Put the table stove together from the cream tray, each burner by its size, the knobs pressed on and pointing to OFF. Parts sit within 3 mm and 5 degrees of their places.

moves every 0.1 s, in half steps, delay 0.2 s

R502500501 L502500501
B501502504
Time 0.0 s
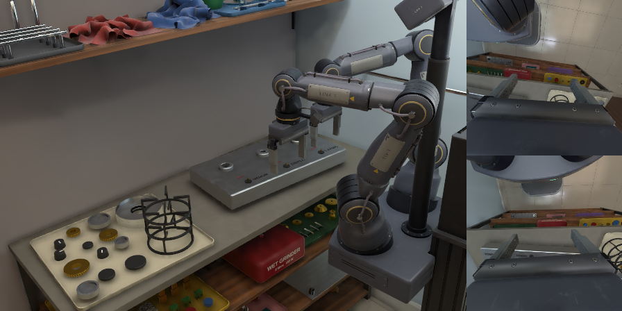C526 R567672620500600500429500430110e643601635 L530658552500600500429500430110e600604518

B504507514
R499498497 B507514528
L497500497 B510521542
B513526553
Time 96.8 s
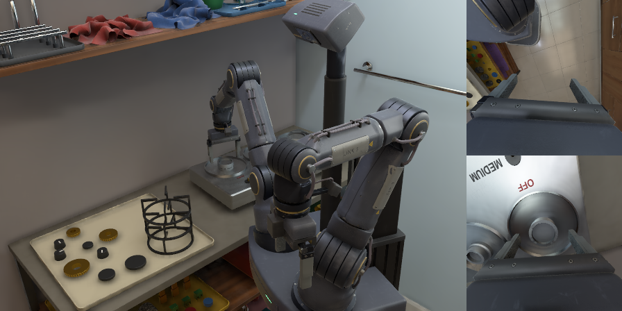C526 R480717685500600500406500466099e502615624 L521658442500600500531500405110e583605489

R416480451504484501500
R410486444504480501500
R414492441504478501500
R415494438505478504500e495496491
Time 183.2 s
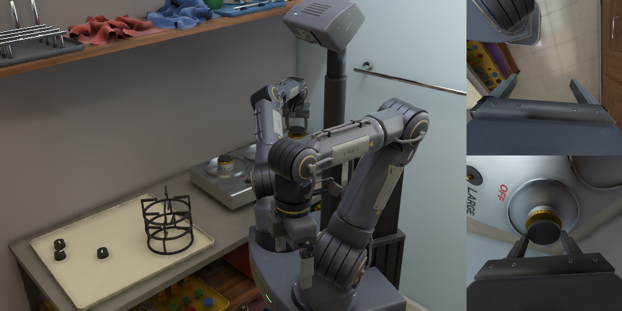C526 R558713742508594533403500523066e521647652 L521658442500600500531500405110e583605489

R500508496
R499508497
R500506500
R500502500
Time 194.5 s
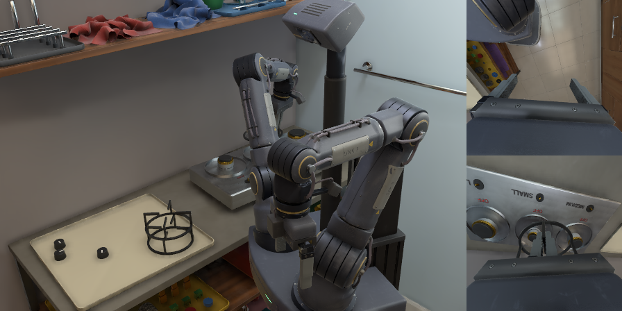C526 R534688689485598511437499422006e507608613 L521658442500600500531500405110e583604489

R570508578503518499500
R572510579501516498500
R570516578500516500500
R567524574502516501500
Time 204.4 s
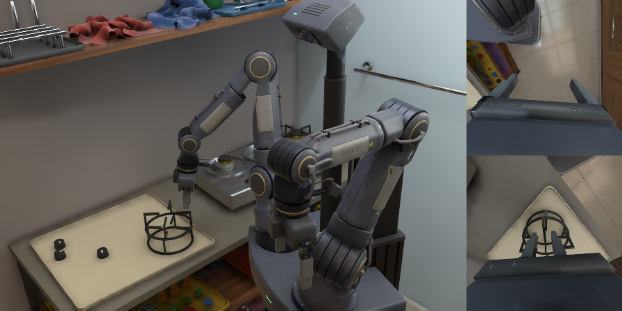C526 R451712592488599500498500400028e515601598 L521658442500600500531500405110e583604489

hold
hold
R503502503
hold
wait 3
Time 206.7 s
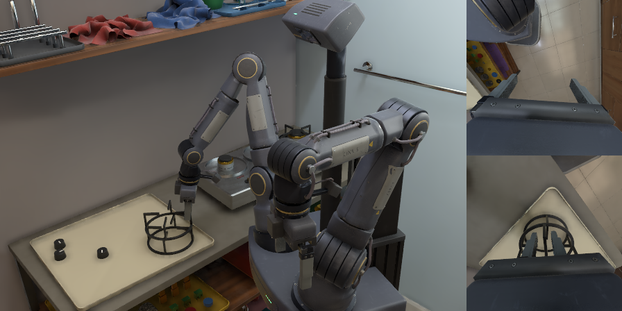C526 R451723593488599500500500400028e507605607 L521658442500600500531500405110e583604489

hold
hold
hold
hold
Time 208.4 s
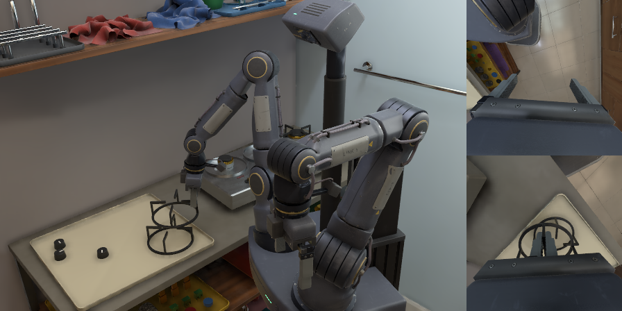C526 R457716602489599500495499400006e516600595 L521658442500600500531500405110e583604489

R560462582500520500500e520496456
R558458580501520498500
R557458577501522498500
R557458577501524498500
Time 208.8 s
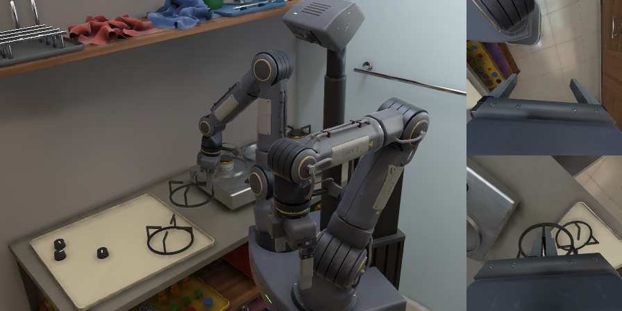C526 R470709619489599501481499402006e522598583 L521658442500600500531500405110e583604489

R558458580501524498500
R557460579501522498500
R558462580501524498500
R558468580501524498500
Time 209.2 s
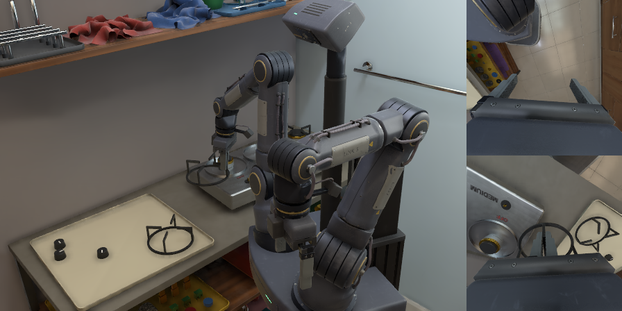C526 R483700636491600503464499407006e522598580 L521658442500600500531500405110e583604489

R561470583500526500500
R561476583500524500500
R561482583501524498500
R560488582501524498500
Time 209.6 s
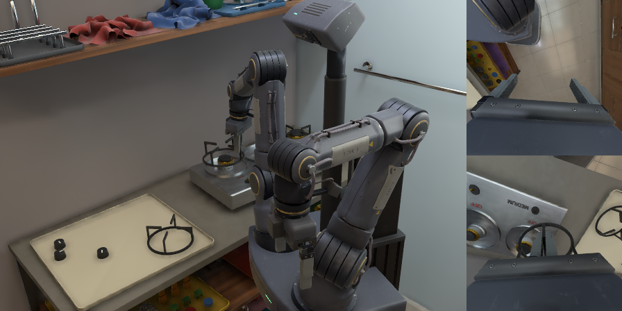C526 R496693654493600503447499415006e518598585 L521658442500600500531500405110e583604489

R561494583503522499500
R562498581503520499500
R562504581500520500500
R560512580500520500500
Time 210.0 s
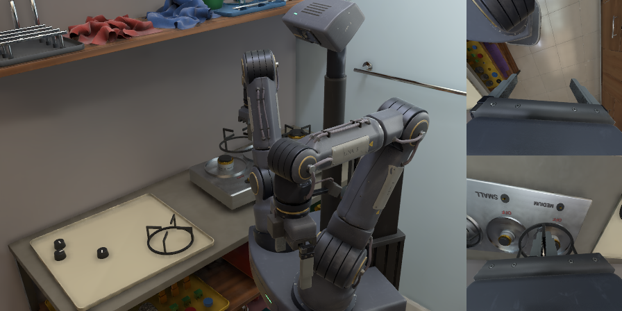C526 R509691673495600504433500426006e512601598 L521658442500600500531500405110e583604489

R555526576500518500500e494542579
R548536567503516499500
R538544550503512499500
R527550535502508501500
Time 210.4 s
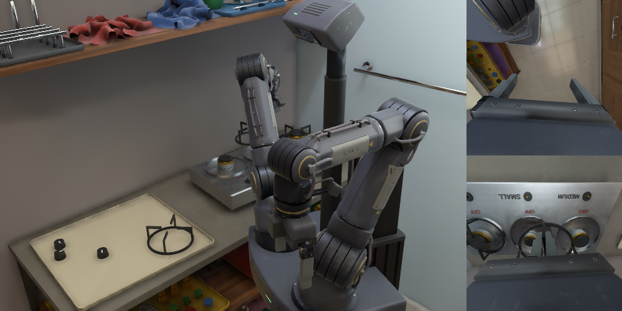C526 R522694691496600503423499436006e508609617 L521658442500600500531500405110e583605489

R516548519
R507540509502502501500
R504530501
R501522498
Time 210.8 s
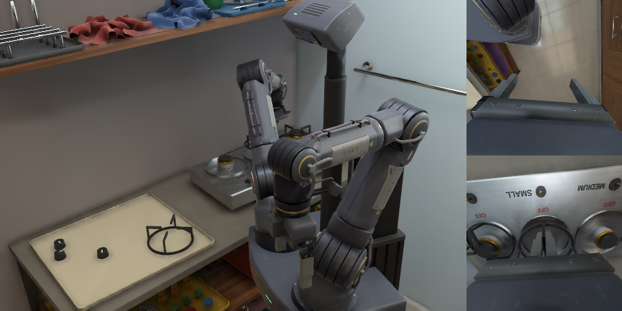C526 R529705699497600504419500441006e509617628 L521658442500600500531500405110e583605489

R499508497
hold
hold
hold
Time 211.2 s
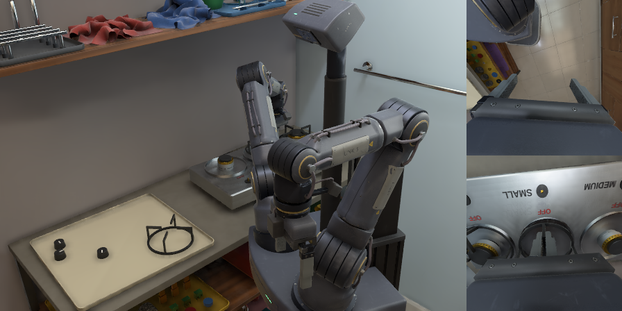C526 R530711700497600504419500442006e509619630 L521658442500600500531500405110e583605489

hold
hold
R500496496
hold
R499494497
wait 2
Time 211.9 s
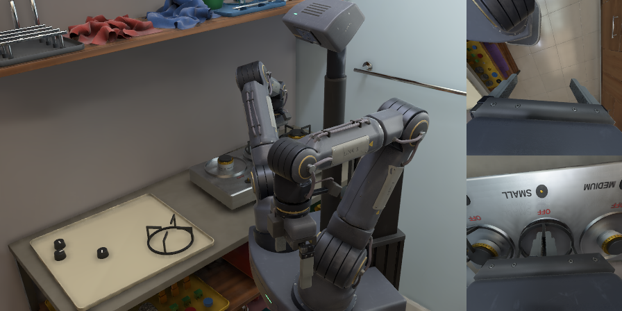C526 R529711699497600504419500442006e509619630 L521658442500600500531500405110e583605489

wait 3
R499500497
R499504497
R499506497
R499506497
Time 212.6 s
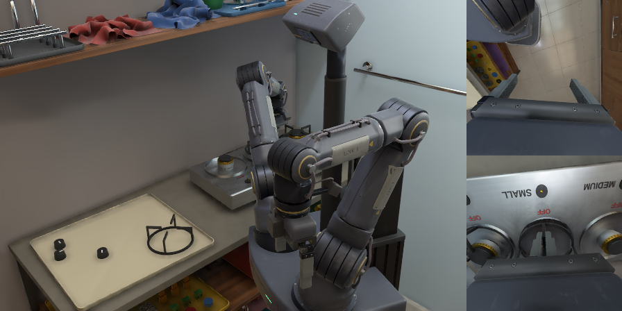C526 R529711699497600504419500442006e509619630 L521658442500600500531500405110e583605489

R499508497
R497508501
R497506503
R497504501504500501500
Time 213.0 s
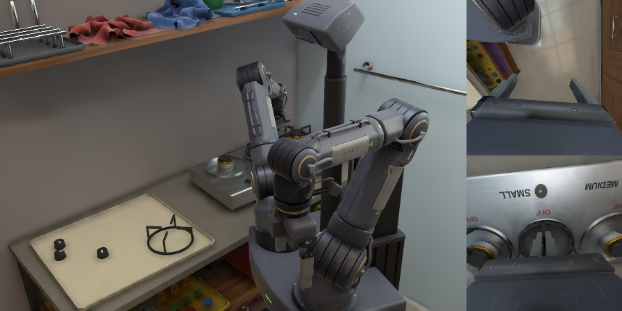C526 R529713699497600504419500442006e509619631 L521658442500600500531500405110e583605489

R499504497507500505500
R502504494509500506500
R504504495507500505500
R501506496505500504500
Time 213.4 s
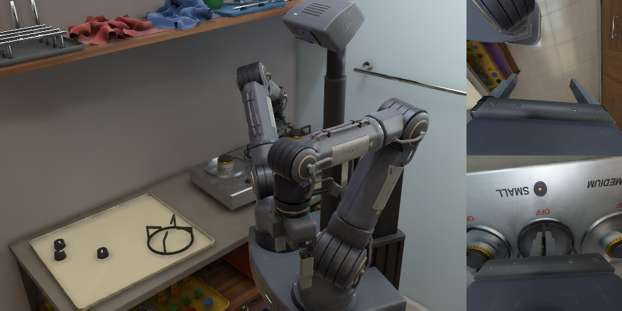C526 R529715700495600506419500442006e509620631 L521658442500600500531500405110e583605489

R501508498505500504500
R501504496
hold
R499498497
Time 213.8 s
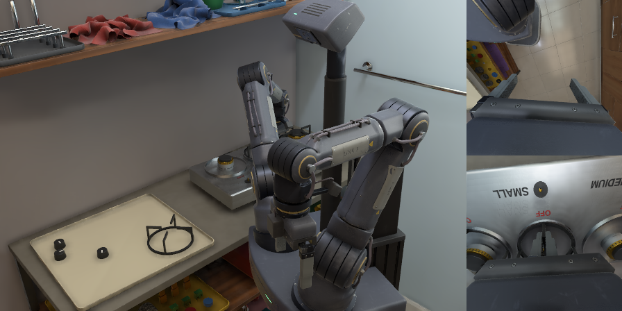C526 R529718700493599510419500442006e510619631 L521658442500600500531500405110e583605489

hold
hold
hold
R501498498500500500516
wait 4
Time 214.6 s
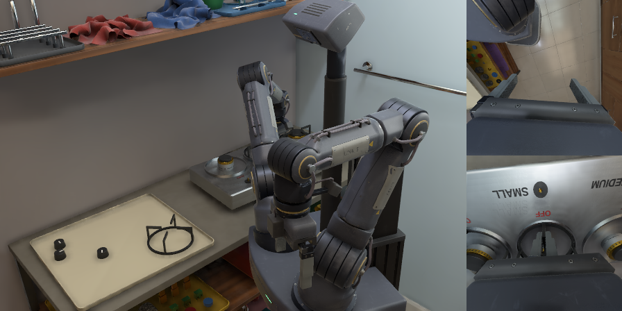C526 R529718699493599510419500442006e510619630 L521658442500600500531500405110e583605489

R499498497
hold
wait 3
R501480498
R499462497500500500506
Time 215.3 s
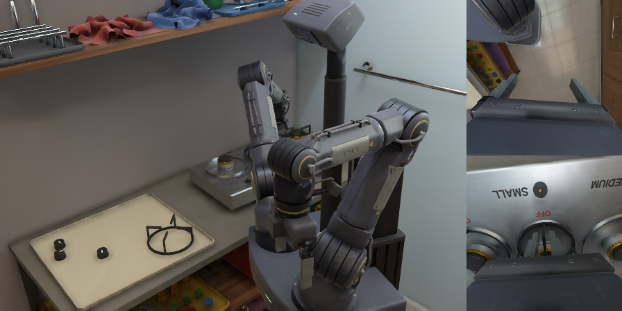C526 R529718699493599510419500442022e510619630 L521658442500600500531500405110e583605489

R495458491
R490466483
R473472461500494500500
R456480437500490500500
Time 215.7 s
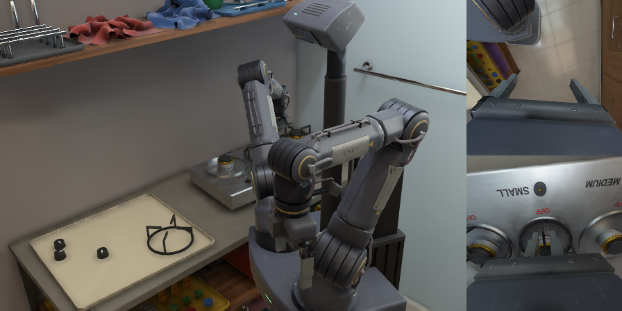C526 R529712699493599510419500442022e510617628 L521658442500600500531500405110e583605489

R443484421500486500500
R436490412500482500500
R434494407500480500500
R437496410498480499500
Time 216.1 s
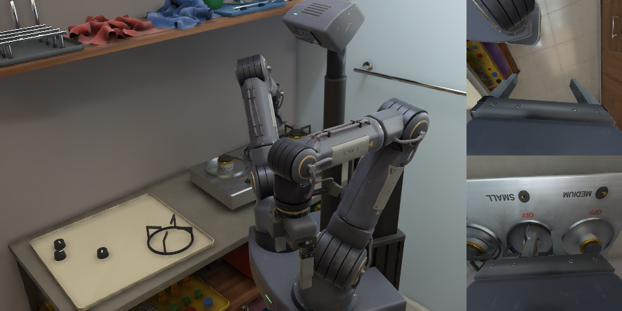C526 R520707687492599510423500437028e509609616 L521658442500600500531500405110e583605489

R435498409498478499500
R433500408500476500500
R435504409499476502500
R435506409497476501500
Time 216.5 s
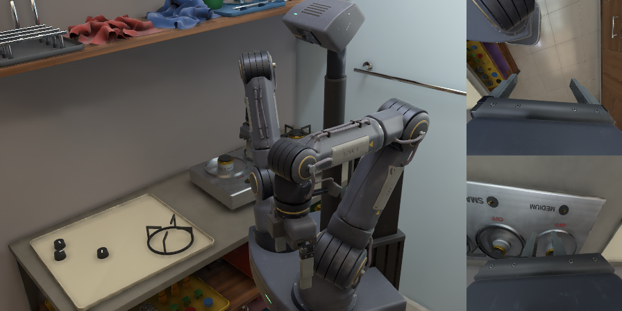C526 R506707667491599508434500425028e512601599 L521658442500600500531500405110e583605489

R436508412498476499500
R435512411500474500500e517492464
R436516412500474500500
R436518412499476502500
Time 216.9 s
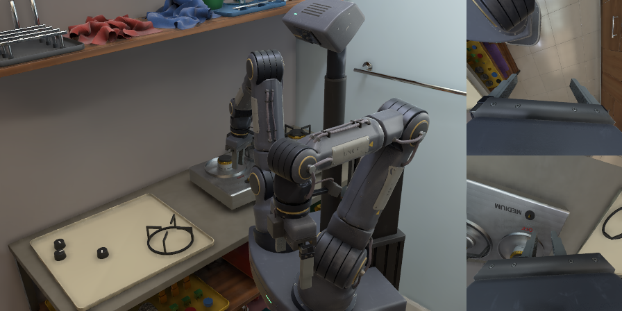C526 R491708647490599506449500414028e518599588 L521658442500600500531500405110e583605489

R436520412499476502500
R438520413498476499500
R436522412498478499500
R436522412499478502500
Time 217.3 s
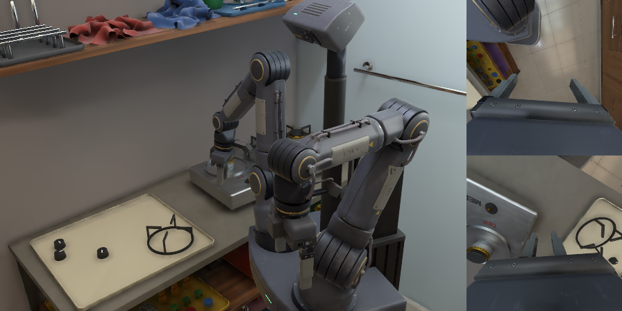C526 R477712628489599505466501406028e521598584 L521658442500600500531500405110e583605489

R436522414499480502500
R439520417497484501500
R446520426497486501500
R455522436500488500500
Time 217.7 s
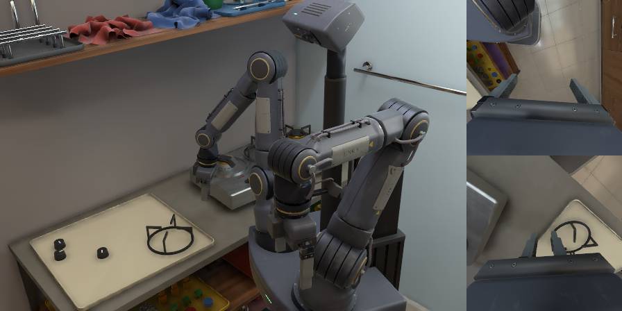C526 R463717608489599503482501402028e518599591 L521658442500600500531500405110e583605489

R463524448
R472526463499498502500
R485524479
R494520489
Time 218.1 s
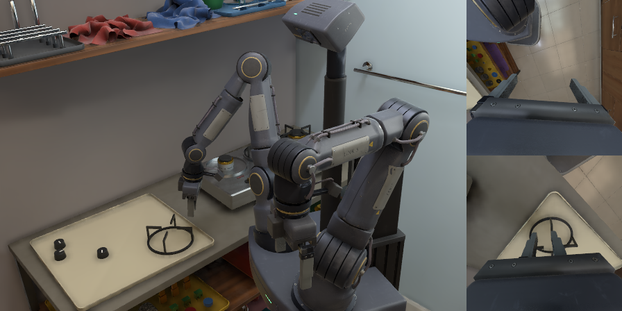C526 R453722594489599502491501400028e509604605 L521658442500600500531500405110e583605489

R497512497
hold
R502498501
hold
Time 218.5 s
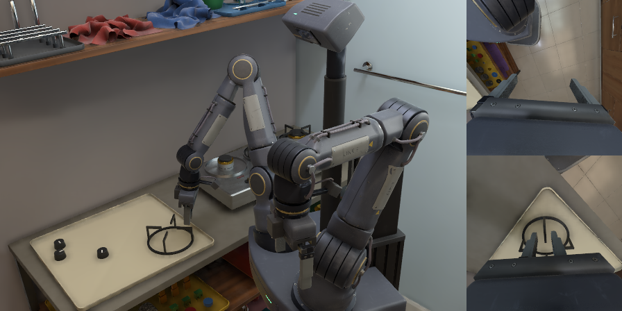C526 R451726591488599501491500400028e503608612 L521658442500600500531500405110e583604489

hold
hold
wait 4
R502500501
hold
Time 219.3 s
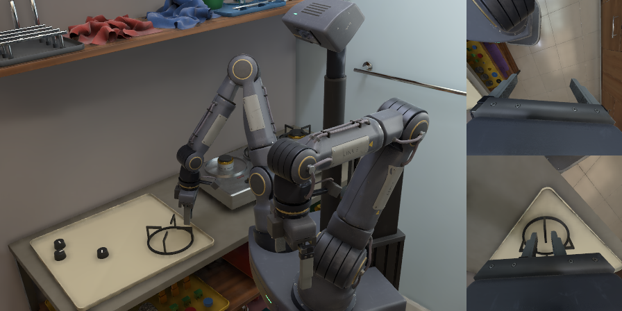C526 R451726591488599501491500400028e503607611 L521658442500600500531500405110e583604489

R502500501
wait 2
R501510498500502500500e491510518
R499522497500504500500
R501528498
R501528498
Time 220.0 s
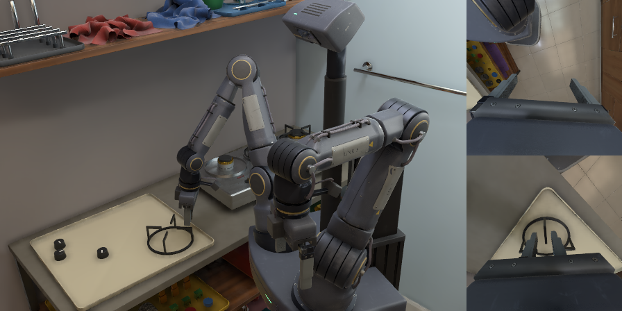C526 R451728591488599502490500401028e502608613 L521658442500600500531500405110e583604489

R501530498
R501530498
R503522499
R502510501
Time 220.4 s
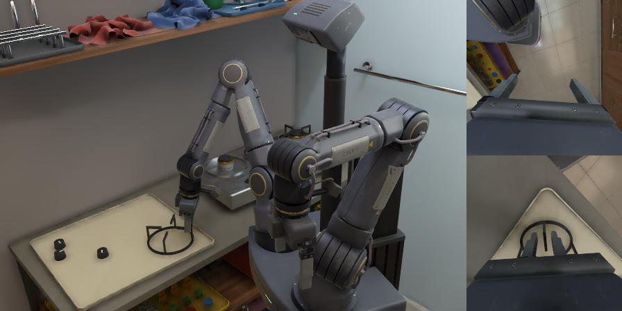C526 R451735591488599501489500401028e496613618 L521658442500600500531500405110e583604489

hold
hold
R500498500500500500472
hold
hold
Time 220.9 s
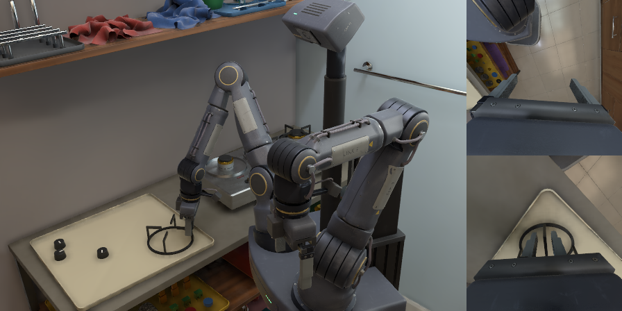C526 R451737591488599502489500401028e493615619 L521658442500600500531500405110e583604489

hold
hold
hold
hold
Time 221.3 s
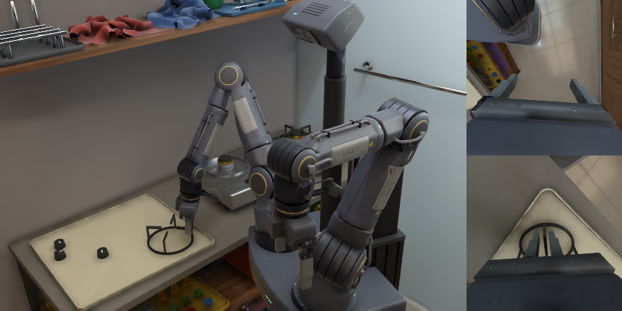C526 R451737591488599502489500401012e493615619 L521658442500600500531500405110e583604489

hold
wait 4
R502484501
R504468506
R513460522499504502500
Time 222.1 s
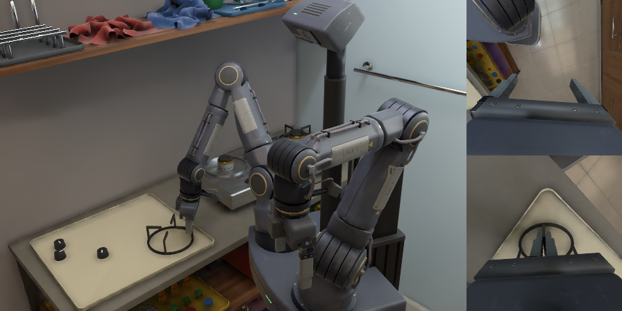C526 R451737591488599501489500401006e493615619 L521658442500600500531500405110e583604489

R523454544499510502500
R532454565500514500500
R538454578502518501500
R541450581503522499500
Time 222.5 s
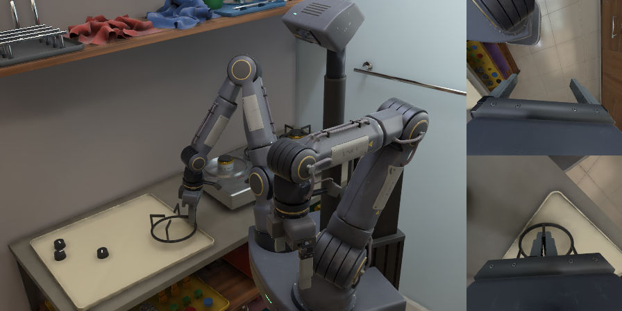C526 R454728598489599501484499401006e503608613 L521658442500600500531500405110e583604489

R541440581501524498500
R537432573500524500500
R535426568500526500500
R534424565500528500500
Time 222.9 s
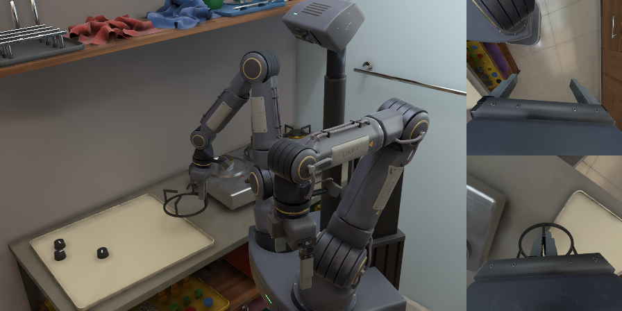C526 R463717616491600503468500405006e514600594 L521658442500600500531500405110e583604489

R533424567501528498500
R536430571499526497500
R538438576498528499500
R540452583500528500500e483502506
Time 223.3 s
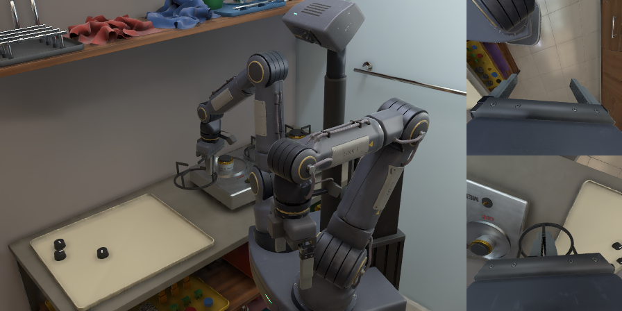C526 R470700631493600504449500414006e518598581 L521658442500600500531500405110e583604489

R544466589501528498500
R547486592501526498500
R546502594501524498500
R545520587500522500500
